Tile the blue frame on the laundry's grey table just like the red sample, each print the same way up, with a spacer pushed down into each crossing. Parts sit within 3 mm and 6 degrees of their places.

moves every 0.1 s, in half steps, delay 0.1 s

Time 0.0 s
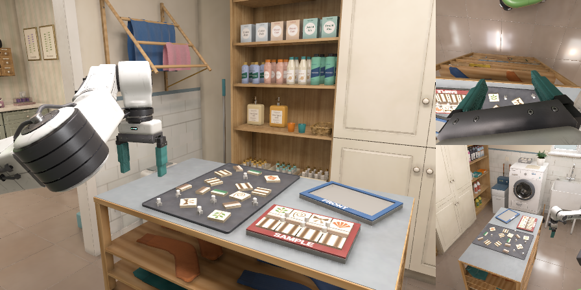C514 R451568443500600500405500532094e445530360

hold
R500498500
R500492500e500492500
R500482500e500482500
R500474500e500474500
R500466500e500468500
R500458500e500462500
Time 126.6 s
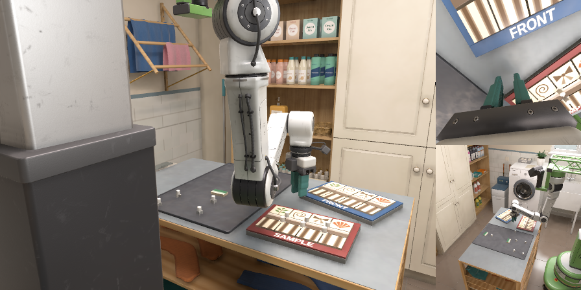C514 R557607500500600500540500408025e514573430

R386500515500512500500
R399502511500510500500
R416506509502508501500e462498491
R442516507502506501500e469498494
R465522506e478498496
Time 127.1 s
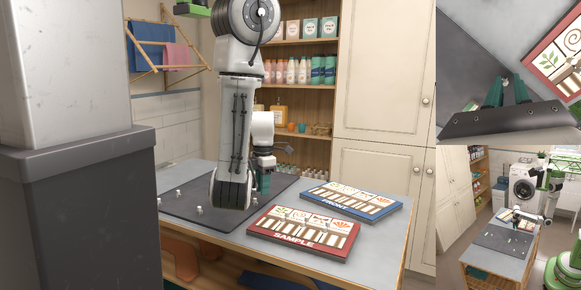C514 R531608504500600501532501405025e503572427

R483516502
hold
R500500500
hold
hold
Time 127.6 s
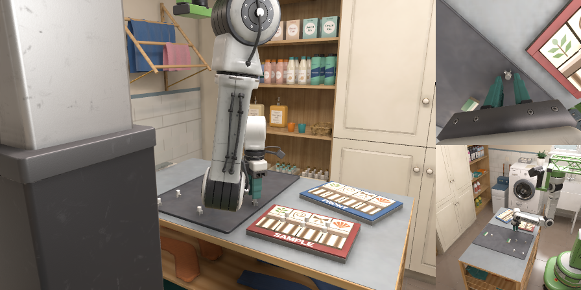C514 R528611504500600501531501405025e501572427

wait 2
R500510500498502499500
R500520500498504499500
R500522500
R500516500
hold
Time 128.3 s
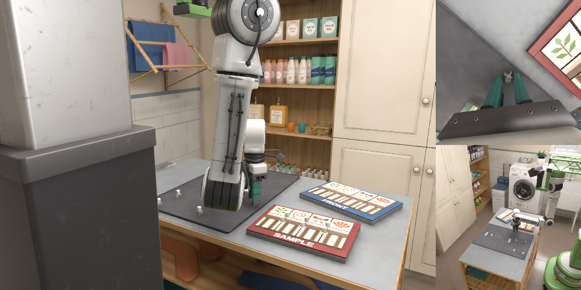C514 R528615504500600500529500404025e501572426

hold
R500500500499500502482
hold
hold
hold
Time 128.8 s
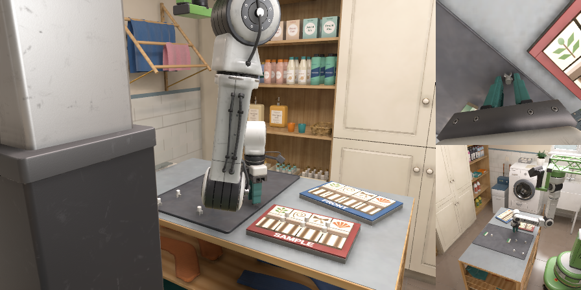C514 R528615505500600500529500404025e501572427

hold
hold
hold
hold
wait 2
R498480499
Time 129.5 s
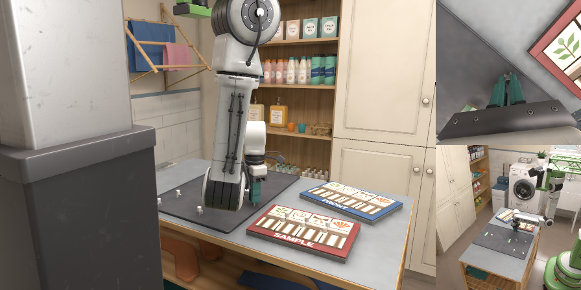C514 R528615505500600500529500404012e501572427

R500462500
R503464500501502498500
R504480501
R506488502500502500500
R509486502
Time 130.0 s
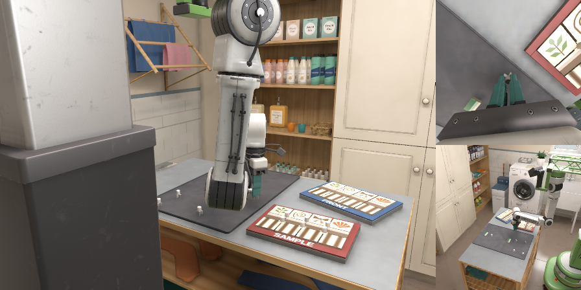C514 R529608505500600500528500404012e504572428

R509486502499502502500
R507486500
R505490496500502500500e488498506
R505490496500504500500e465494514
R509486504e459492524
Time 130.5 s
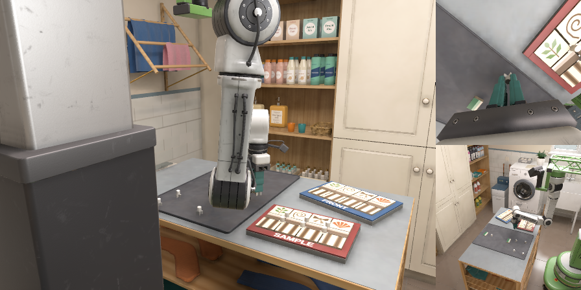C514 R530605504500600500526500403012e503572430

R526486512500504500500e478494533
R544490515501508498500e492496537
R556494515501510498500e496494542
R556494515500508500500e488488549
R567496518500510500500e475480569
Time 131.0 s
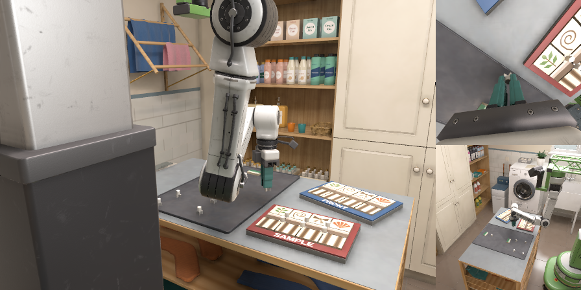C514 R541603508500600499520499402012e499570441

R580498520501514498500e471470591
R590500523501514498500e478460606
R604500525501516498500e499450617
R616500529501518498500e534452611
R622500531501520498500
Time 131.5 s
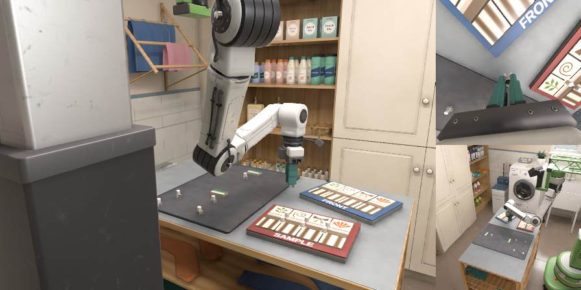C514 R566603514499600500507500400012e499559469

R623500530500520497500
R618500529501520498500
R612502527501518498500
R598508523501516498500e577448551
R580514520501514498500e566452539
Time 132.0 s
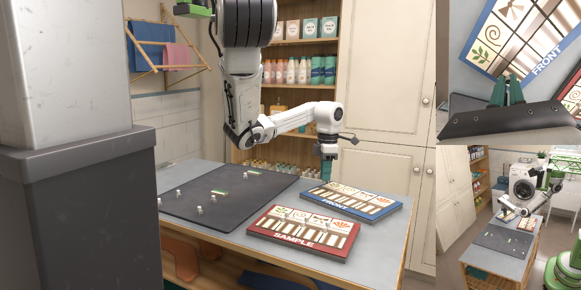C514 R597603521499600500491499400012e521546487

R549526515
R522534507501504498500
R505526504
R499510502500502500500
hold
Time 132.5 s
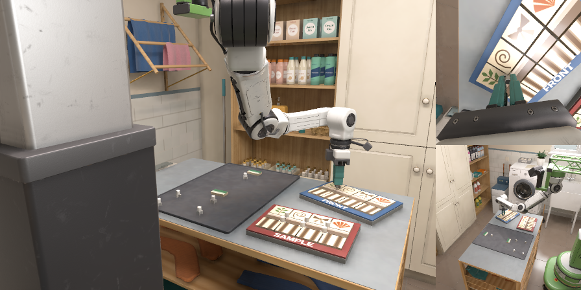C514 R604608523500600500486500401012e528543489

hold
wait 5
R498502499
R498504499
R497506500
R499508502
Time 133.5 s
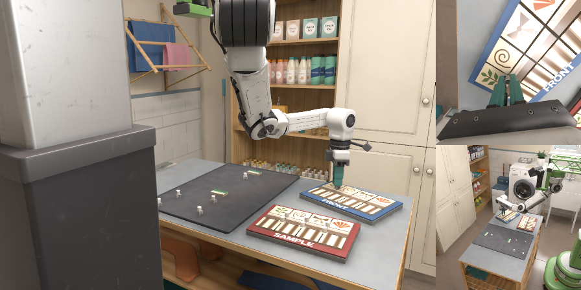C514 R603609523500600500486500401012e528543489

R500508500
R501508498
R501512498
R500500500
hold
hold
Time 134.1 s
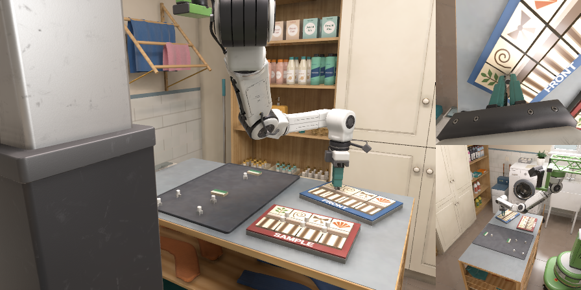C514 R603610524500600500486500401012e528543489

hold
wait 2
R500484497
R500470497500498500500
R500474500
R498490499
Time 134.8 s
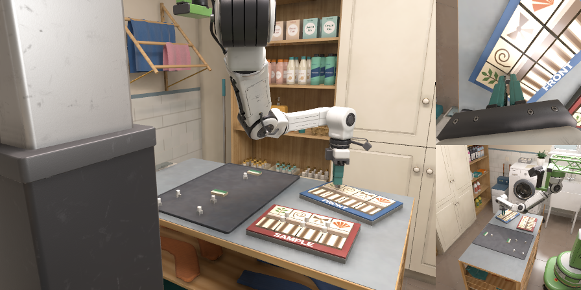C514 R603606523500600500487500401012e527542489

R500508497
R501520498
R500518500
hold
hold
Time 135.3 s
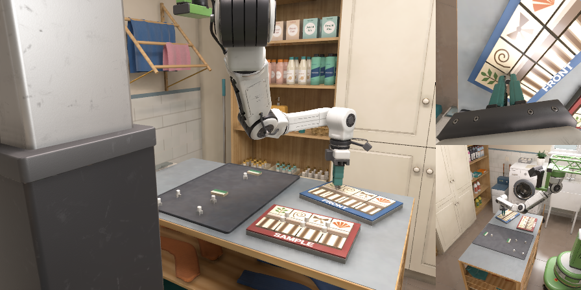C514 R603609523500600500487500401012e528543489

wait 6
R500502500
R502506501
R502508501
R500508500
R500508500
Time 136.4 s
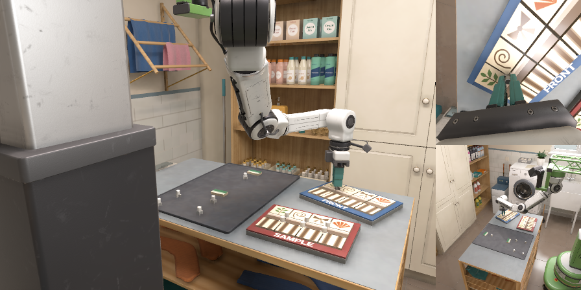C514 R603610523500600500487500401012e528543488

R500510500
R500510500
R500510500
R500508500
hold
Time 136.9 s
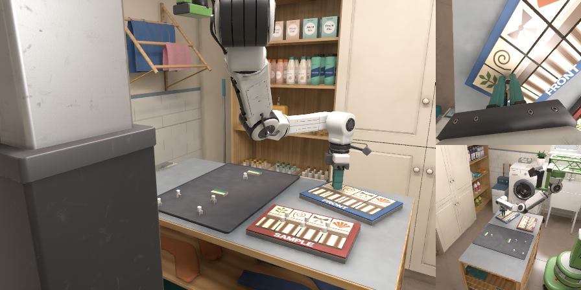C514 R604612523500600500487500401012e529543488

hold
hold
R500500500
hold
hold
hold
R500500500500500500510
R500500500500500500506
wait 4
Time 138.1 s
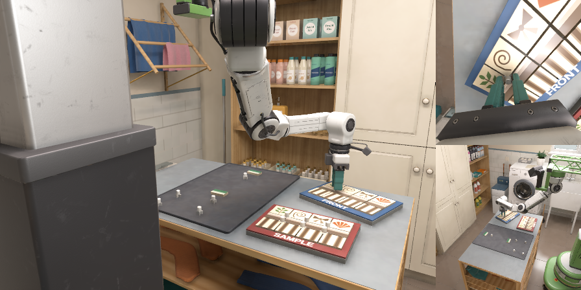C514 R604612523500600500487500401018e529543488

hold
hold
R498486499
R494474501500500500507
R472472517
R443482532
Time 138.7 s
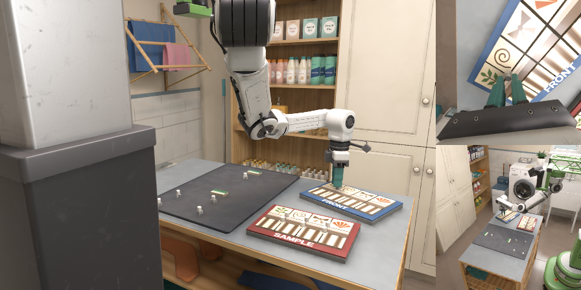C514 R601608525500600500487500401018e526543489

R415490549500498500500
R397496557500496500500
R386500565500496500500
R383500565500496500500
R384500568
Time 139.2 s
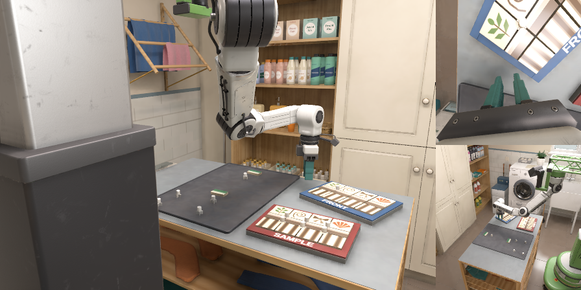C514 R575607540500600500490500401025e508543490

R383498569500496500500e447492500
R381498568
R382500567500496500500
R385500566
R390500563500496503500
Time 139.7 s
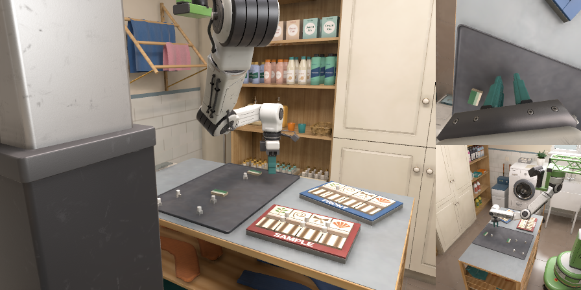C514 R544607559501600500492500400025e495539492

R402500557
R418504549502498501500
R442514534
R464520521
R484516508
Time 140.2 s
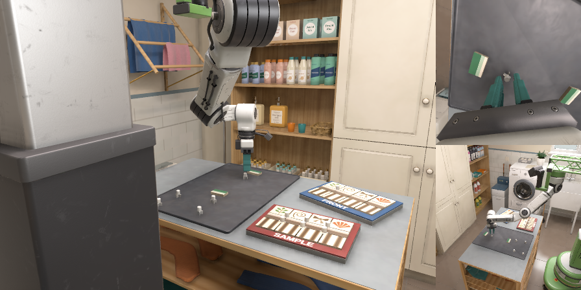C514 R525610570500600500494500400025e493533496

hold
hold
hold
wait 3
R500510500498496499500
R500520500
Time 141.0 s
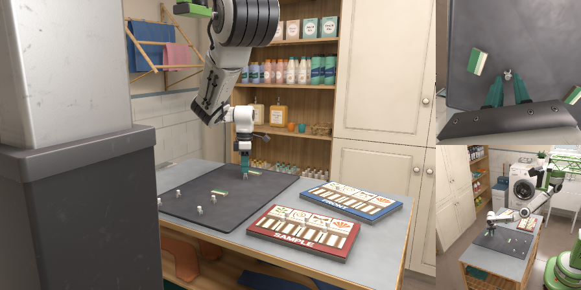C514 R525611570500600500494500400025e493533496

R500520500500496500500
R500514500
R500508500
hold
hold
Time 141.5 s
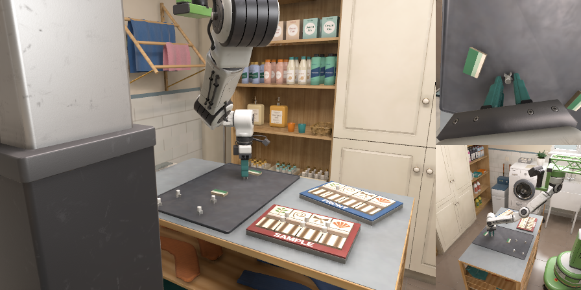C514 R525615570500600500497500400025e495533496

R498498499500500500482
hold
hold
R500500500
hold
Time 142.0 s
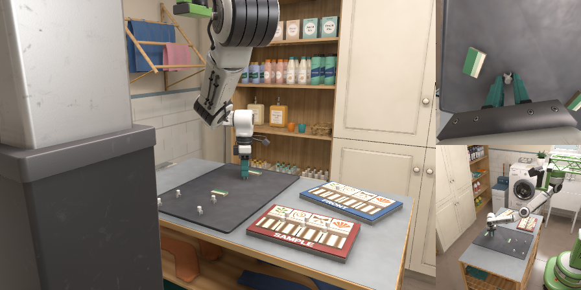C514 R524615570500600500497500400014e495533496

hold
hold
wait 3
R500480500
R501460498
R512446491500502500500
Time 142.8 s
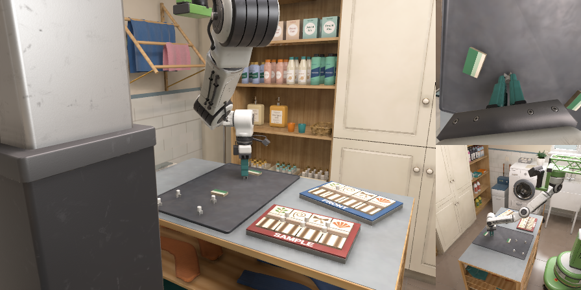C514 R525613570500600500497500400012e493533496

R529446482
R558460463500502500500e496520485
R584480445498502499500e513532480
R601494433498502499500
R605498431500504500500
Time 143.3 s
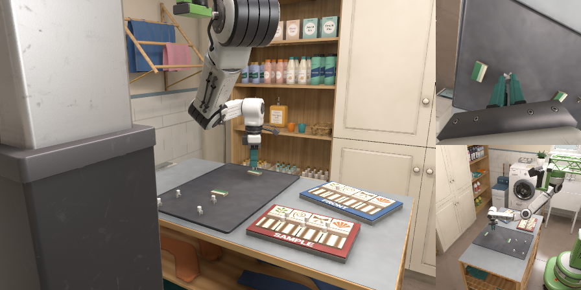C514 R538603561500600500495500400012e493538491

R607500431
R609500429
R607500431498504499500
R606500429
R606498432500502500500
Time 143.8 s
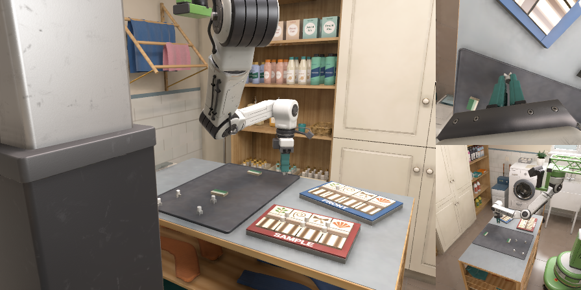C514 R566603542500600500492500400012e503543489

R606500432500502500500
R607500431500504500500e566508495
R605500431e569506495
R601500433498502499500e571500496
R597500438498502499500e568496496
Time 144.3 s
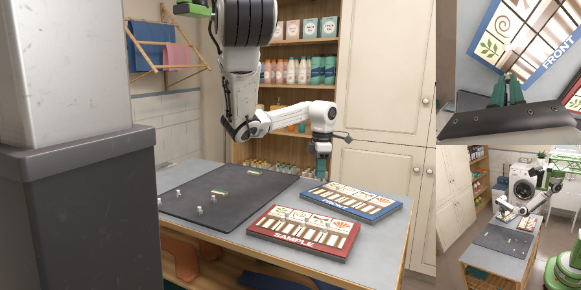C514 R594603524500600500490500400012e521544488

R587504445501504498500
R569512455
R542524471
R521530486
R506522495
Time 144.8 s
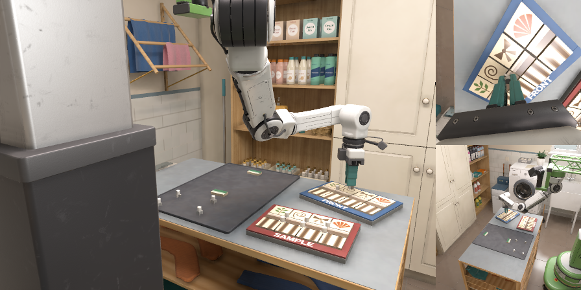C514 R612607512500600500488500401012e533544486

R504508498
hold
hold
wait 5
R498500499
R497504500499500502500
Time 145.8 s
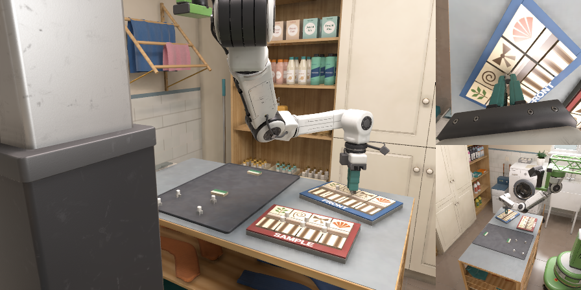C514 R612609512501600500488500401012e533544486

R499508502
R500510500
R500510500
R500510500
R500508500
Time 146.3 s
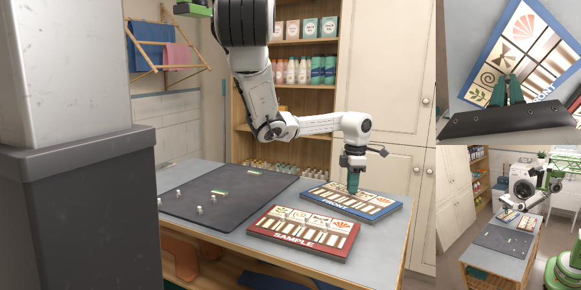C514 R612611512500600500488500401012e534544486

R498508499
R498508499
R500504500
hold
hold
R500500500
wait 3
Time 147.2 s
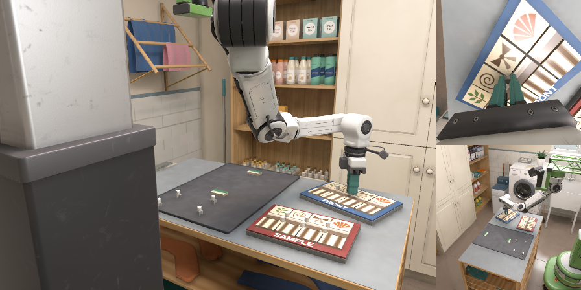C514 R612612512500600500488500401012e534545485

R500500500500500500510
R500500500500500500506
hold
hold
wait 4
R500486500
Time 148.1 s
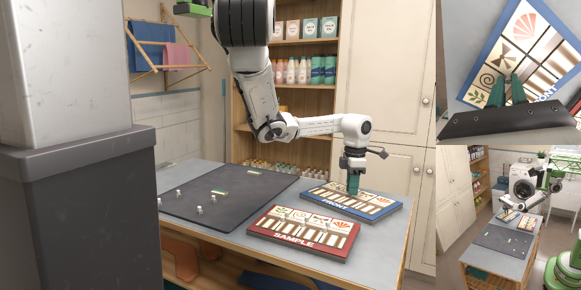C514 R612612512500600500488500401018e534545485

R496472499500502500507
R467472500500504500500
R436482499500506500500
R403492499500508500500
R382498497500512500500
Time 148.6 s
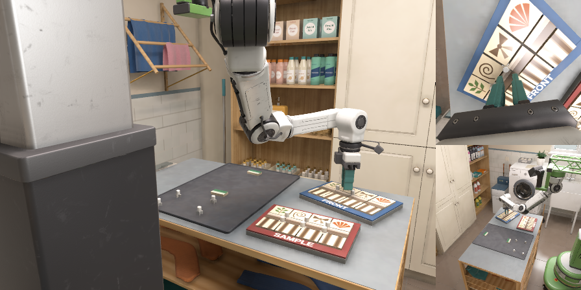C514 R603607512500600500485500401025e521548485

R370500497500514500500
R364500498499514502500
R363500499499514502500
R364500498499514502500
R362500497499512502500
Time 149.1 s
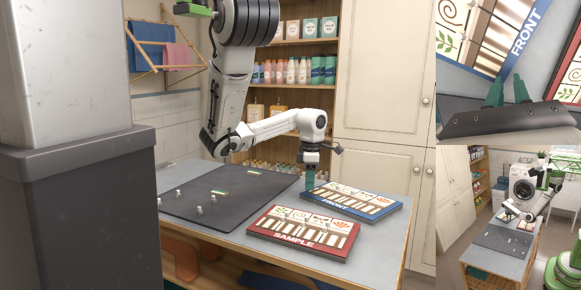C514 R569607512501600501473501404025e491555473

R362500497499512502500
R363500499499514502500e400484450
R363500499499514502500e402474454
R361500498499514502500e407468450
R362500497499514502500e413466447
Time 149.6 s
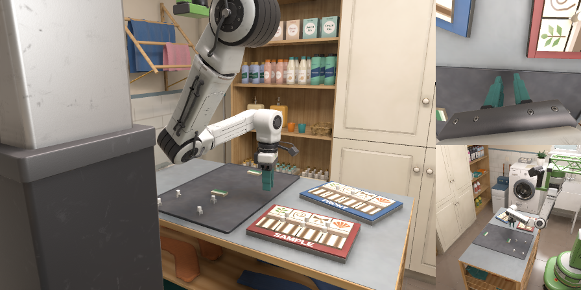C514 R533607512501600501462501408025e465551458

R366500499499512502500e421462448
R371502498499512502500e430462450
R387502497499512502500e444466455
R406506499500510500500e458474463
R434514501e475484474
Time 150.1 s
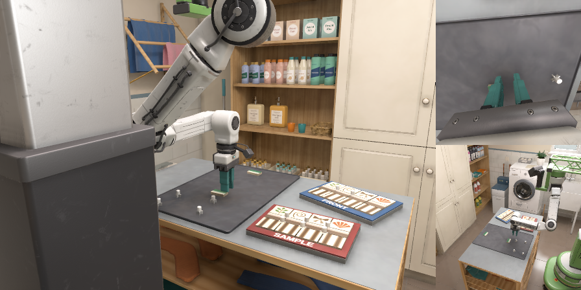C514 R500607512500600500451500413025e448542446

R458522499500502500500
R481516498
hold
hold
hold
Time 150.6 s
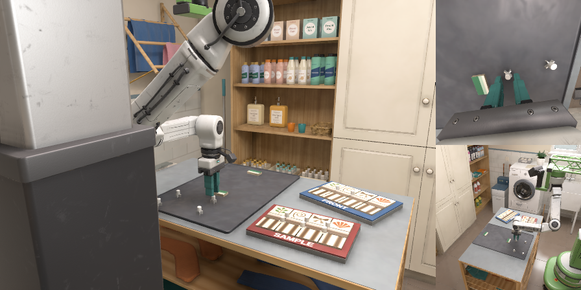C514 R492611512500600500450500414025e446541443

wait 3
R500510500500502500500
R500522500499504502500
R500522500
R501514498500502500500
R501506498
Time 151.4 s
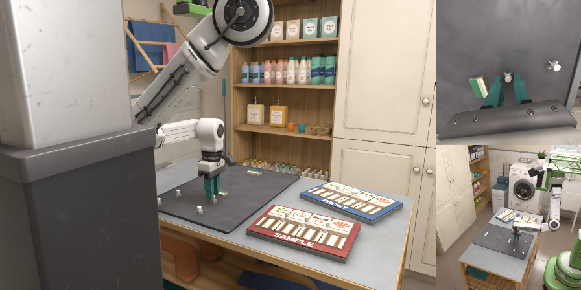C514 R492614512499600500448499415025e447542444

R500502500
hold
R500500500500500500482
hold
hold
hold
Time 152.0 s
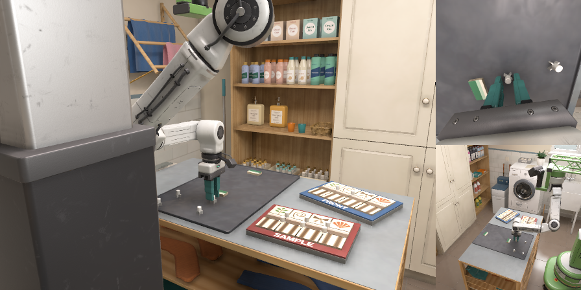C514 R492615512500600500448500415018e447542444

hold
hold
hold
hold
R500480500
R503460500
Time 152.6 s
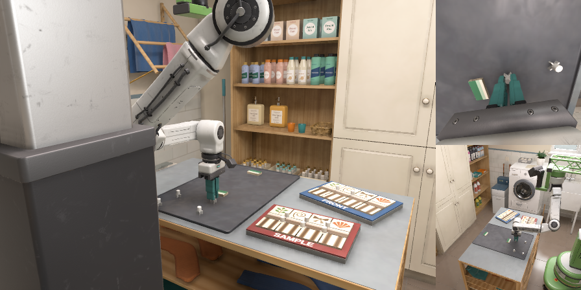C514 R492614512500600500448500415012e447542444

R517446498500496500500
R538444496498494499500
R576460495498492499500e519508534
R610480493500490500500
R631496489500488500500
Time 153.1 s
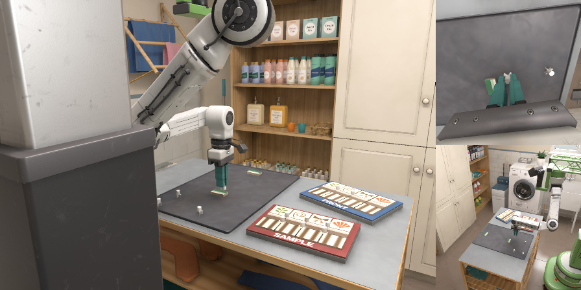C514 R507603510500600500453500412012e451543450

R634498488500488500500
R636500489500488500500e580536553
R636500489500488500500e587532553
R636500489500490500500e593532550
R636500489501490498500e598528546
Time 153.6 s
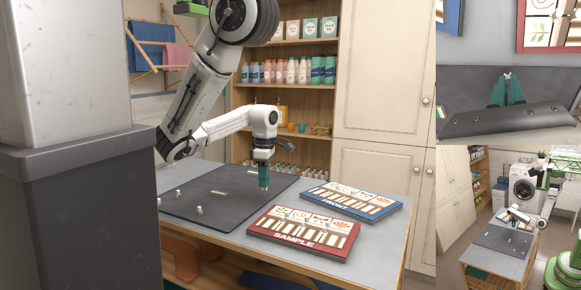C514 R543603507500600499463499407012e473553463

R636500489503488500500e602522544
R637498488503488500500e606512542
R637500488501488498500e608504543
R634500488501488498500
R634500491501488498500
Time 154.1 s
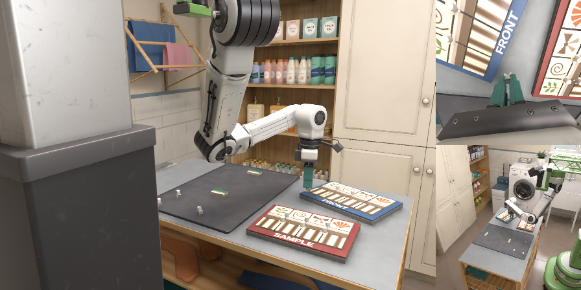C514 R579603503499600499473499404012e502555475

R634498491501488498500
R633498493501488498500
R628500493501490498500
R612504494502490497500
R594508495502492497500
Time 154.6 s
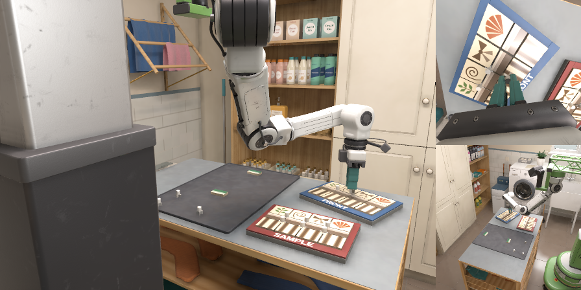C514 R612604500499600499483499401012e532548483

R561520499
R534530501501498498500
R512522504
hold
R499500502
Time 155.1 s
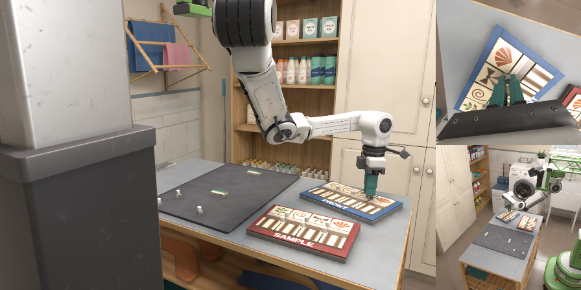C514 R621608500500600500486500401012e540545482

hold
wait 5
R500500500
R500504500
R500508500
R500510500
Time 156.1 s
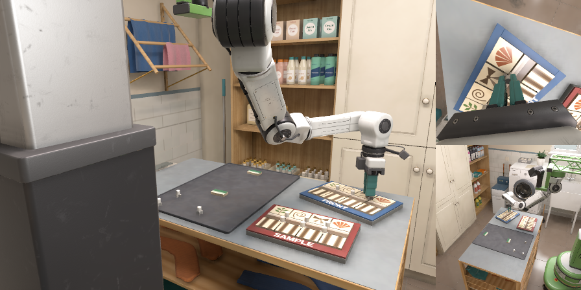C514 R621609500500600500486500401012e540545482

R500510500498498499500
R500510500
R500508500500500500500
R500508500
R500506500
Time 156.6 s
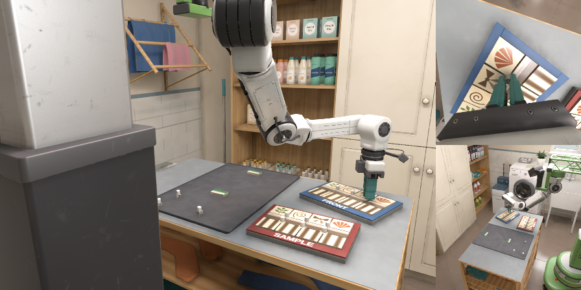C514 R621612500500600500486500401012e541546482

hold
hold
hold
R500500500
hold
hold
hold
R500500500500500500510
R500500500500500500506
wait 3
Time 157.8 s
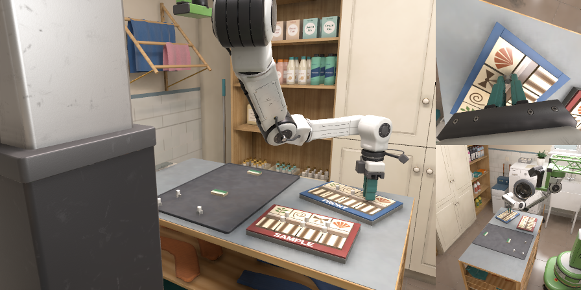C514 R621612500500600500486500401018e541546482

hold
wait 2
R500484500
R494472498500500500507
R470474497500502500500
R439484494500506500500
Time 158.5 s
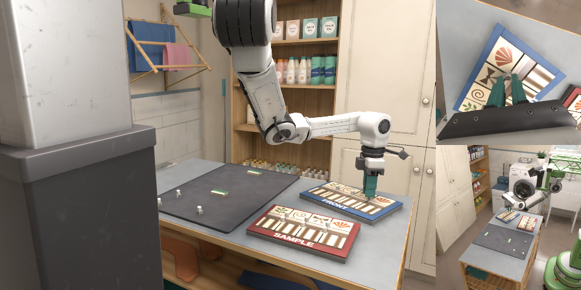C514 R619608500500600500486500401020e538546482

R409492494500510500500
R390496490500512500500
R378498489499514502500
R373500489499516502500
R370500490499516502500e385524456
